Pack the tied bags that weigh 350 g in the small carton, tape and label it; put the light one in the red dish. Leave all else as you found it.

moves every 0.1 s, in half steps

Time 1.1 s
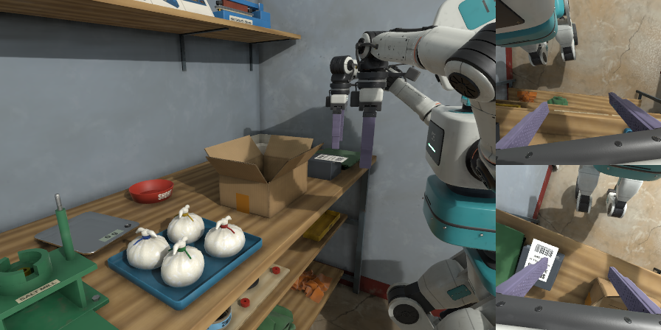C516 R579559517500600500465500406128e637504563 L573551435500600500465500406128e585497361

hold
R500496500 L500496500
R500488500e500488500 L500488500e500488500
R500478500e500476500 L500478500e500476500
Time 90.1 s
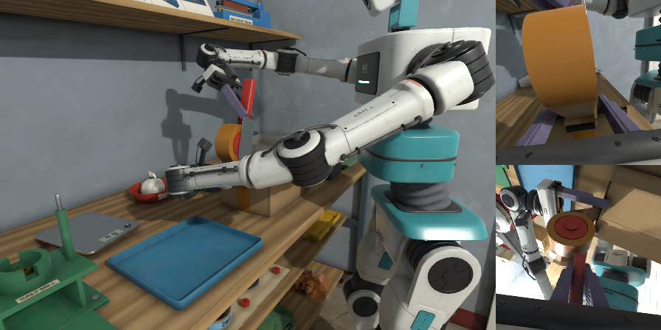C516 R500526467546566441553533578022e534487541 L497566469555517581583501444084e525535383

R513472519498500501500
R514478520498498501500
R515484522496498501500
R515488522494500502500
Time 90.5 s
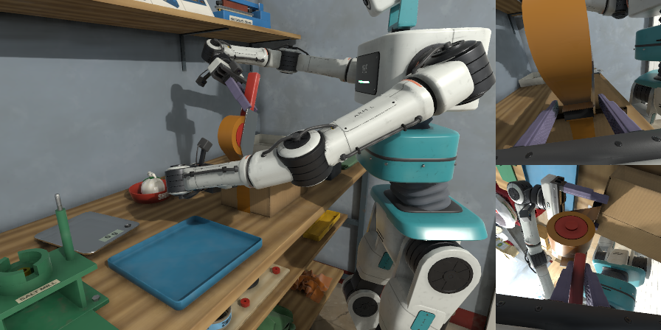C516 R502522471544565438552538576022e538485547 L497566469555517581583501444084e525535383

R516492526494500502500
R519498527494498502500
R522504530497500503500
R524508536497500503500e530500542
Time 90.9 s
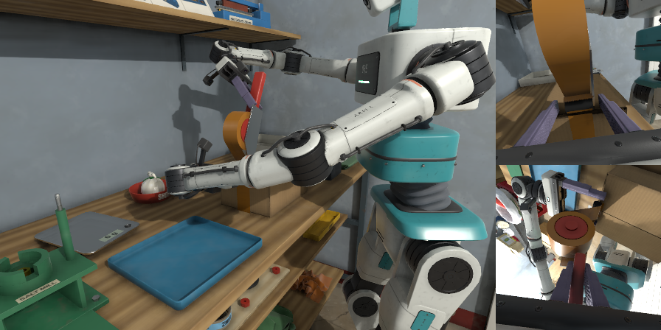C516 R506521476542562434550545574022e543487556 L497566469555518581583500444084e525535383

R525510540497500503500 L501510497
R523510539495500504500
R523510539495500504500
R525508538497500503500
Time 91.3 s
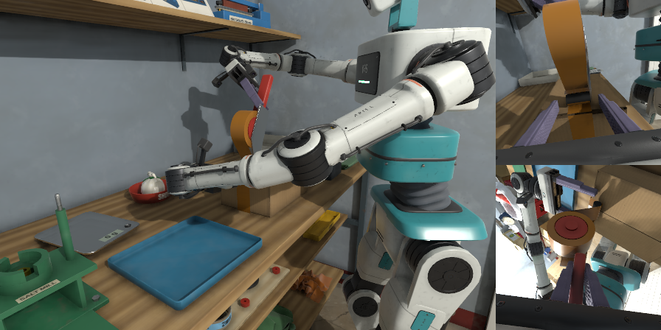C516 R512523484539559430549551571022e550489566 L497566469555518581583500444084e525535383

R528508541499500503500
R529510545499500503500
R531510548498500501500
R531508550498498501500
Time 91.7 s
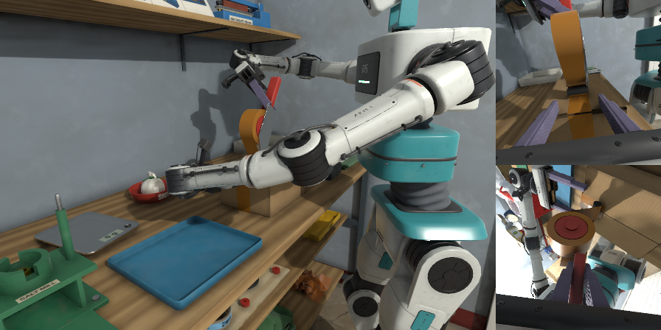C516 R518524494537557427547556568022e559491574 L497566469555518581583500444084e525535383

R533508550500498500500
R532508548500500500500
R532510548500500500500
R532510548500500500500
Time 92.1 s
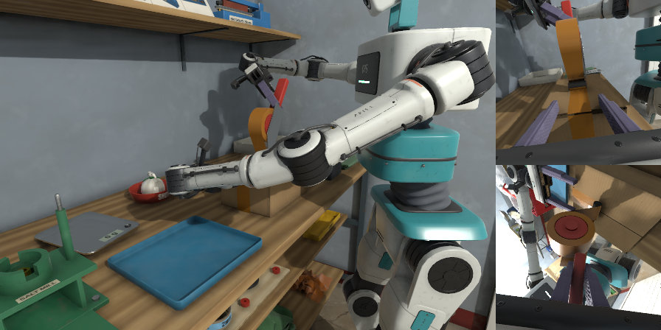C516 R525524505536556425545560566022e570494581 L497566469555518581583500444084e525535383

R533510550500498500500
R533508550500498500500
R533508550502500499500
R532508548502500499500
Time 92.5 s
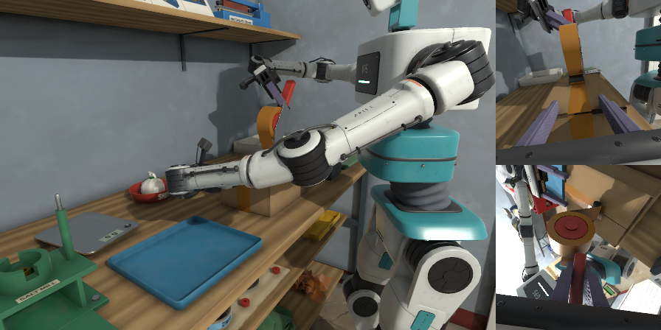C516 R533525515534554423544563564022e580496585 L497566469555518581583500444084e525535383

R532508548502498499500
R532508548501498497500
R533508550501500497500
R533508550
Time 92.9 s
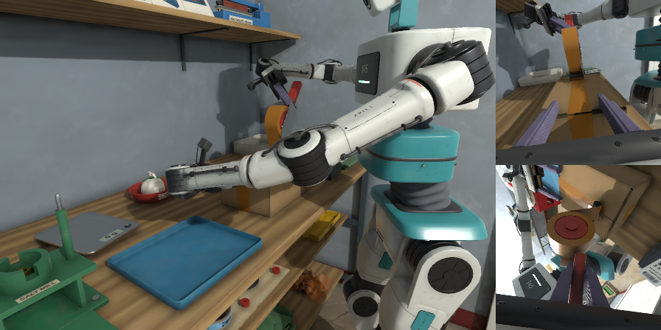C516 R540526526533553422543565562022e590498588 L497566469555518581583500444084e525535383

R533508550504498499500
R533508550502498499500
R532508546
R530506542
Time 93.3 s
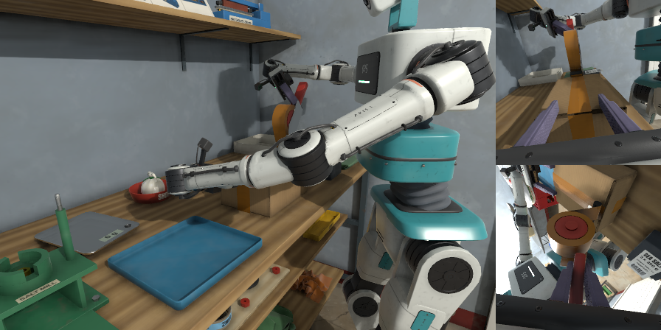C516 R547527536533552421541567561022e598499589 L497566469555518581583500444084e525535383

R529512545501500497500
R529522545496500501500
R520526531494498502500
R507522512493498505500
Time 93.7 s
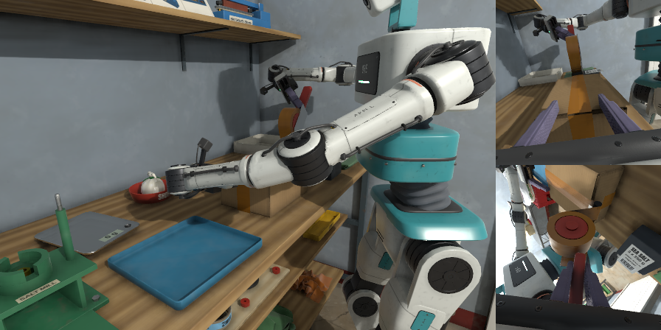C516 R552532544533550420541569560022e604500590 L497566469555518581583500444084e525535383

R498522501492500507500
R496522495488502509500
R499524498490500508500
R500526500491500505500
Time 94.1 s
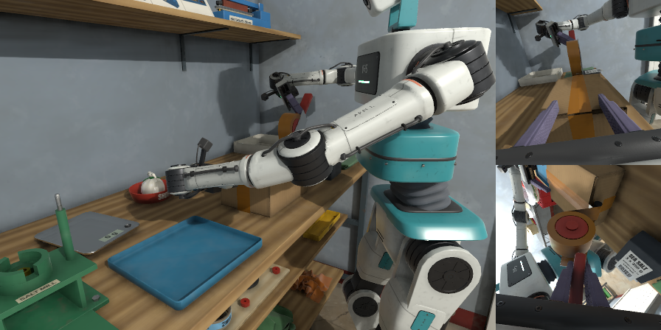C516 R552538544531548418538573556022e605500590 L497566469555518581583500444084e525535383

R498526501491500505500
R499526503
R501526502492500507500
R499522498495500504500
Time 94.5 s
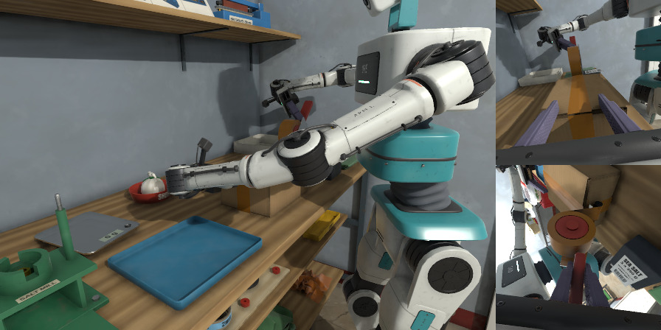C516 R553544544530546416537575554022e606501590 L497566469555518581583500444084e525535383

R487500483507500495500
R475478467519500487500
R472466459522500485500
R473468461519500487500e461486497 Le503502497
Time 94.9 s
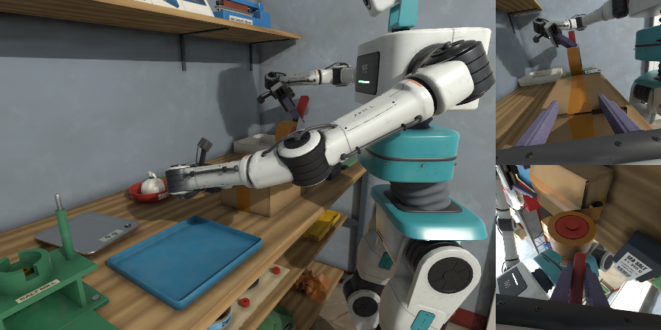C516 R549541539535555424544562565022e600500590 L497566469555518581583500444084e525535383

R482478475508500493500
R495490491
R513494517496502501500
R528490536500502500500
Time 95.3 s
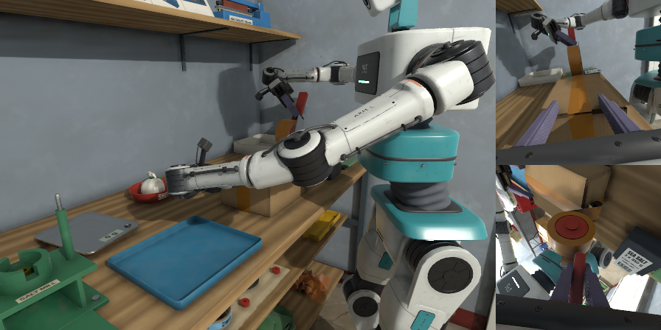C516 R549538539537558428547556569022e598499589 L497566469555518581583500444084e525535383

R540484541512504504500
R543478531521508509500
R529484515514506508500
hold
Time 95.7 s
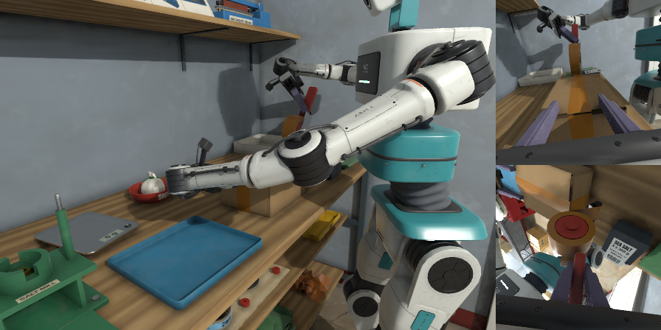C516 R556535544531568433547550573022e609499590 L497566469555518581583500444084e525535383

R498498501
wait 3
R497498499
hold
R499496498
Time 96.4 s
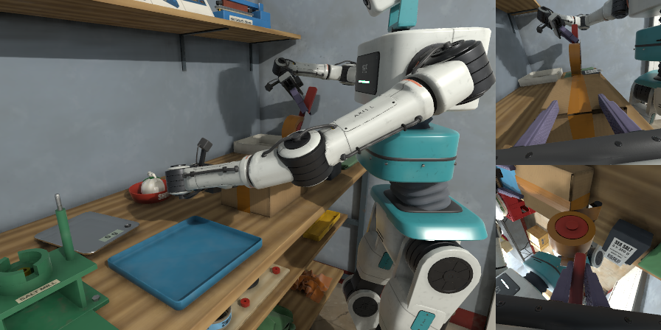C516 R556535544532567433547550573022e609499590 L497566469555518581583500444084e525535383

hold
hold
hold
R490506508510504511500 L501488497
R480512516524510519500 L501468502495500504481
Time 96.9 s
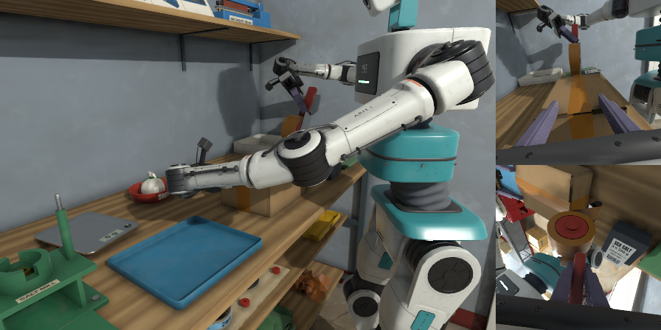C516 R555536545529571435547549574022e610500590 L497566469555518581583500444084e526535382

R477510519527512520500 L503458520488500509500
R478510521525512521500 L509464537480500514460
R476514522527512520500 L509468548475500518473e482452492
R476514522527512520500 L509470552473500519473e481444505
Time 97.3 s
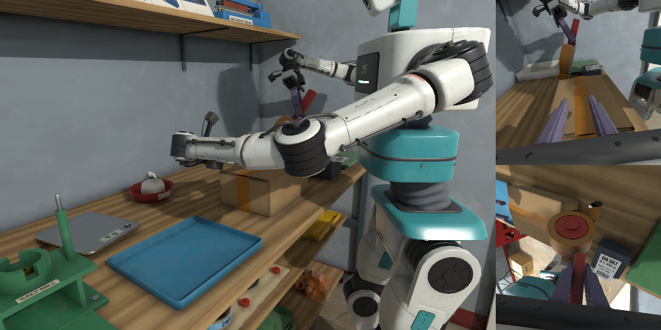C516 R550539549511587451548538579022e615500589 L499557477553535577583500444043e523527379

R474514522525512521500 L510470552473500519500e479444518
R471516526525512523500 L510472552473500520477e479440529
R468522529527510522500 L509470552473500520500
R464526530527510520500 L509472548475500518500
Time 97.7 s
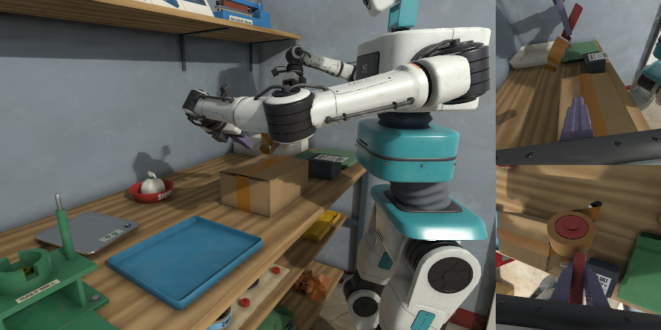C516 R545542554495595468549530582022e619501589 L501552487547555569582500443000e518514385

R461530533527512520500 L506484528484498510500
R458532537527512522500 L502494510
R456532537527512522500
R453534541527512522500
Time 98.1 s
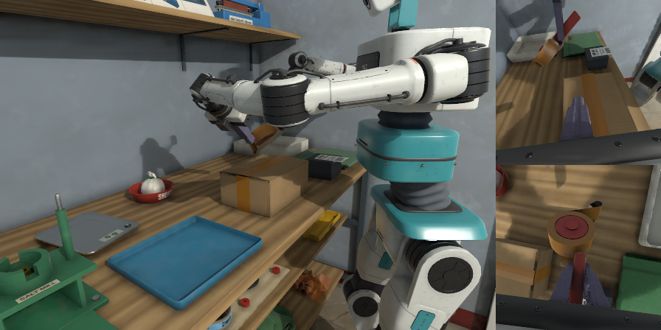C516 R536550562479597490553520582022e621501588 L502549492543564563583500444000e517509389

R449538546527512522500
R446542550529512521500
R445542552529512521500
R445540554527510522500
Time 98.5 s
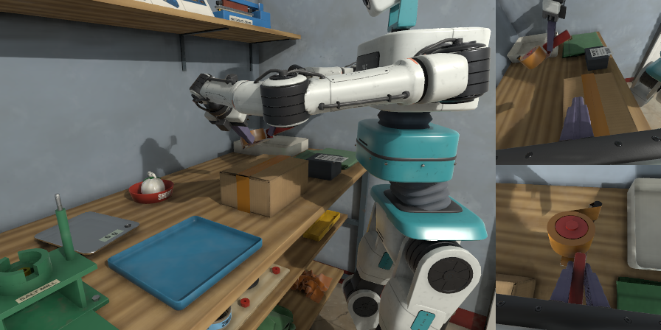C516 R522561574463591517560510580022e618500589 L501549492543564564583500444000e517509389

R444542561527510522500
R442542568529512521500
R443542572527512520500
R448544568524510519500
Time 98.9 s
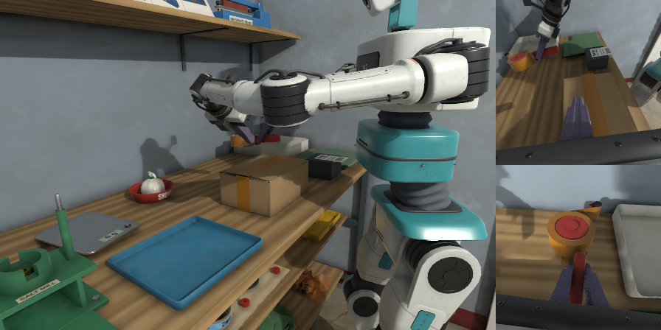C516 R511570586453581536565503576022e610501590 L501549492543564564583500444000e517509389

R469554548516506513500
R490564525508502505500
R500568513505502502500
R503566508
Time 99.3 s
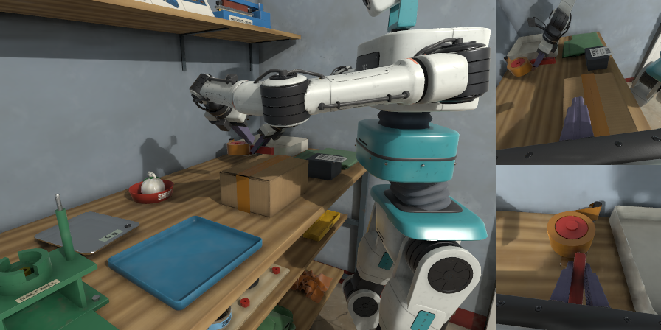C516 R505585595449573546568501574022e602503590 L501549492543564564583500444000e517509389

R501556504e468508499
R501542502503502501540
R498518501
R504506499503500501500
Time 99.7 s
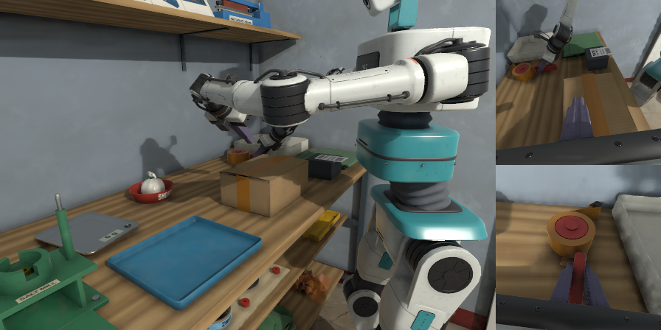C516 R505594596449572547568500573022e597505589 L501549492543564564583500444000e517509389

hold
hold
hold
R502498499497500499500
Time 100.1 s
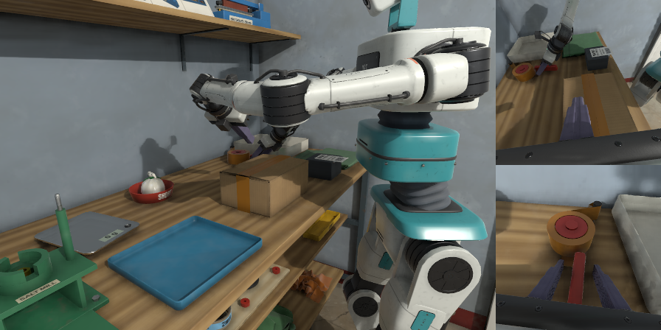C516 R505595596449572548568500573062e597505589 L502549492543564564583500444000e517509389

R502480499493500492500
R502460499486500486500
R503448497484500485500
R505446496485500482500
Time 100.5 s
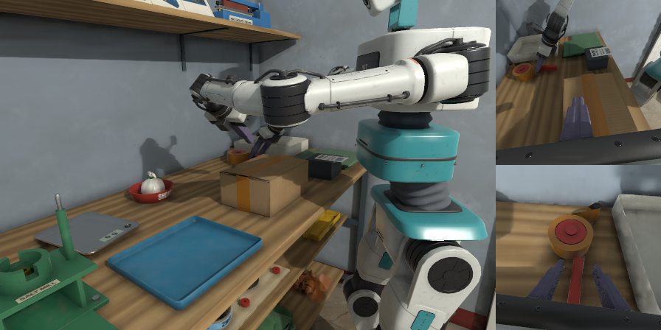C516 R506587596455579541568500573062e601502590 L502549492543564564583500444000e517509389

R505442496484500480500
R507438495483500483500
R519428487485502495500
R535422479489502504495
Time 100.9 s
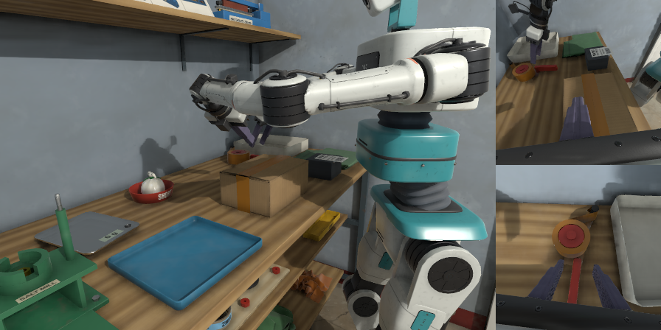C516 R507575594464588532568501573062e605500590 L501549492543564564583500444000e517509389

R550426473489502510500
R560438467488504515481
R569458462485506516500e603518479
R577476459482506520487e617528465
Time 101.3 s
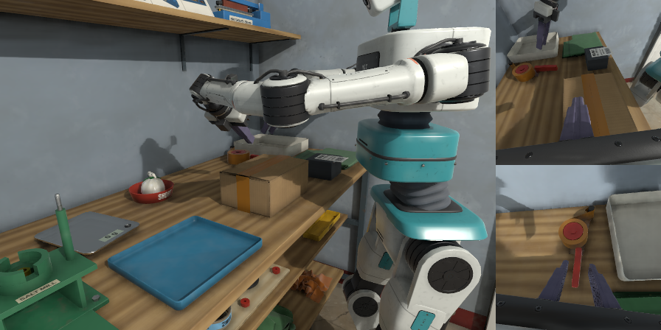C516 R519560588457587525569514571043e625502587 L502549492543564564583500444000e517509389

R580482456480506520500e627532451
R576484457482506520500e616530440
R545492473
R514500491497500503500
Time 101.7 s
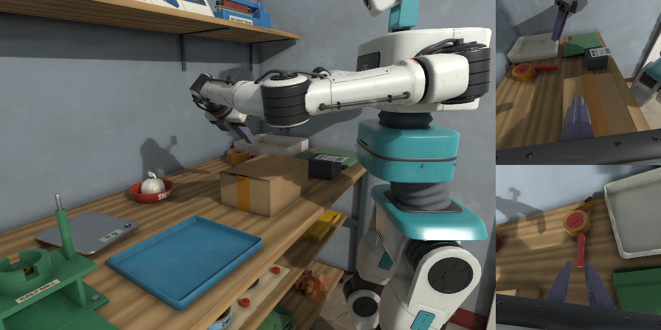C516 R536555579445582516568533565030e647508577 L502549492543564564583500444000e517509389

hold
hold
hold
hold
